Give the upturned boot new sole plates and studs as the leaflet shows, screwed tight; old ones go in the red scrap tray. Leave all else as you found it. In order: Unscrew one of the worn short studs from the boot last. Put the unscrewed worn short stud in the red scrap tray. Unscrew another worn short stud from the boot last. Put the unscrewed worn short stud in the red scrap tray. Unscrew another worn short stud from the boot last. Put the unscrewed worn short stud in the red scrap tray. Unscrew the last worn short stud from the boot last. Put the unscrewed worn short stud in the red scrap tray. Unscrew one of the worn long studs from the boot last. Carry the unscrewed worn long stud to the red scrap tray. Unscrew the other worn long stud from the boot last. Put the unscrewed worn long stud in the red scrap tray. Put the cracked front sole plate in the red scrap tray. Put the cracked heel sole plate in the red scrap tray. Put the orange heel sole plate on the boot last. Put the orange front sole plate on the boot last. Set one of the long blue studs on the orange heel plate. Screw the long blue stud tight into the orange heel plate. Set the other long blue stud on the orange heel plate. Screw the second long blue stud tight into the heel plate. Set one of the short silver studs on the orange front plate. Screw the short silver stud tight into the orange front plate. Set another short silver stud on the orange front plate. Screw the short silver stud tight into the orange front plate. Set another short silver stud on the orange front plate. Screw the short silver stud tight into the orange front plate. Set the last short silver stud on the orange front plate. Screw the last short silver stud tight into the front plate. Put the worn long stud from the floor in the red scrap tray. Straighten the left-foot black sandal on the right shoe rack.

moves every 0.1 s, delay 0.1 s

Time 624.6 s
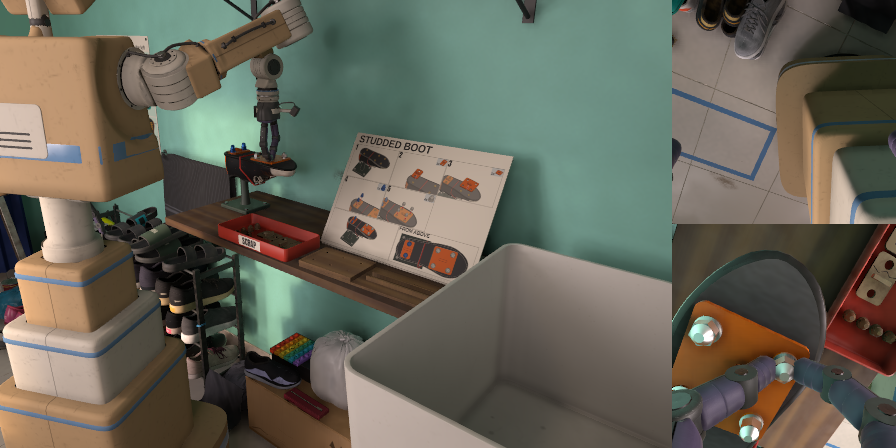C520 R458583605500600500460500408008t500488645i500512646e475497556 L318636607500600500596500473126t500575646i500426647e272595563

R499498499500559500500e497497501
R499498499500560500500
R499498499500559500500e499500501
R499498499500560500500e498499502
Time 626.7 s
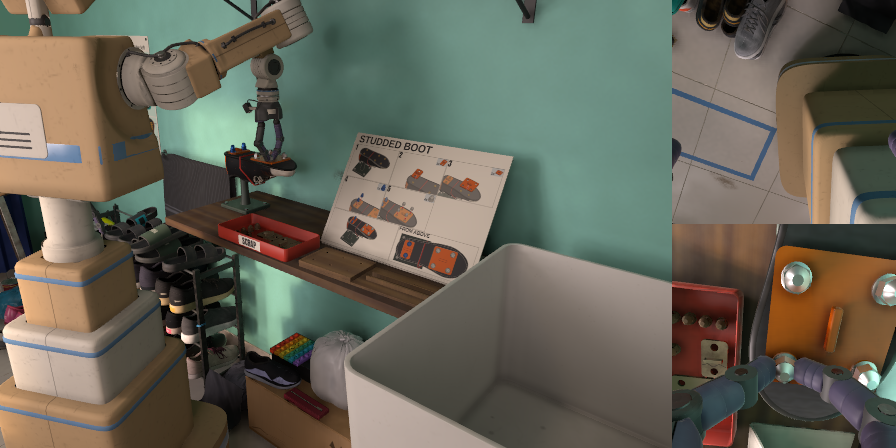C520 R458583605500600500559500581009t500487646i500513646e475497556 L318636607500600500596500473126t500575646i500426647e272595563

R499498499501471500500t500496500i500503500
R499498499501453500500e496493500
R499498499500444500500t500499500
R499498499500442499500t500499500i500501500
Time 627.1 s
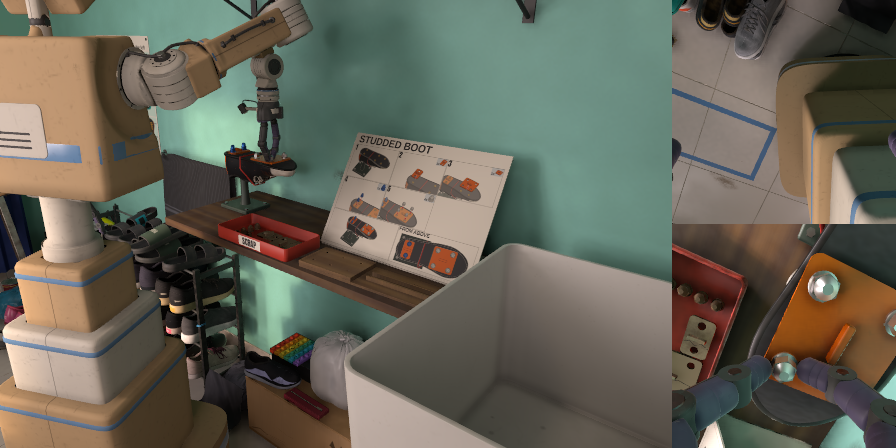C520 R458583605499600500523500597016t500483646i500516646e475496556 L318636607500600500596500473126t500575646i500426647e272595563

R499498499500442499500i500501500
R499498499500441500500t500499500
R500499499500442500500t500499500i500501500
R500499499500442500500
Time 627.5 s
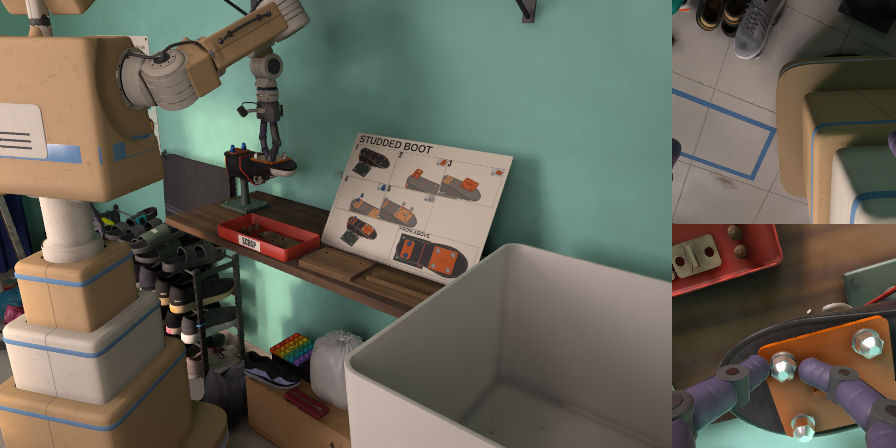C520 R458582605500600500440500580018t500482646i500517646e473493556 L318636607500600500596500473126t500575646i500426647e272595563

R499499499500442500500e500502502
R499498499500441500500
R499499499500442500500e500503502
R499499499500441500500
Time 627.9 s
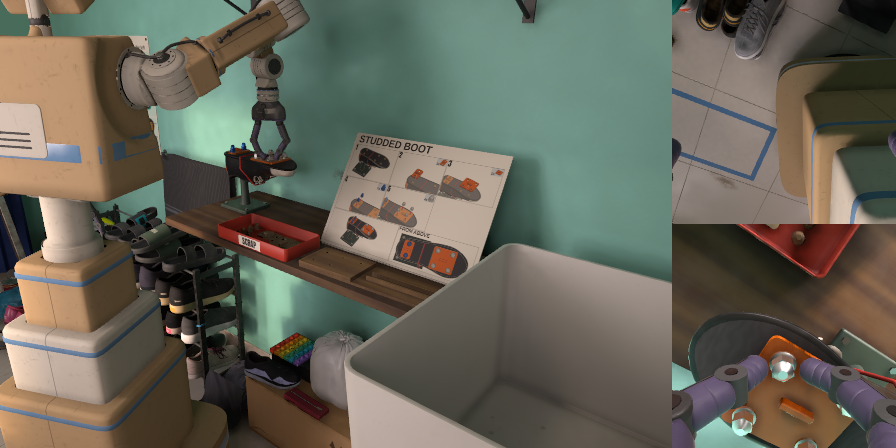C520 R458582605500600500400500508019t500482646i500518646e473493556 L318636607500600500596500473126t500575646i500426647e272595563

R499499499500441500500
R499498499501442500500e500501501
R499498499501441500500
R500499499500442499500e500502502
